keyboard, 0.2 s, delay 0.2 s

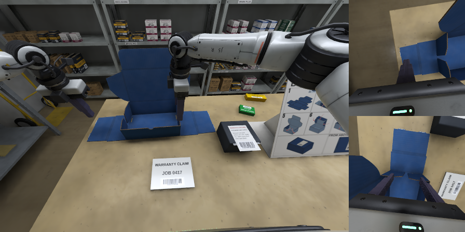R 19 355 389, -1 100 2, 7 2 -100, 91. L -372 359 367, 1 99 17, 100 -2 6, 0. Base. Camera 450, 0 71 70, 100 0 0

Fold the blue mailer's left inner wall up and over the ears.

L> a7 f27 s2
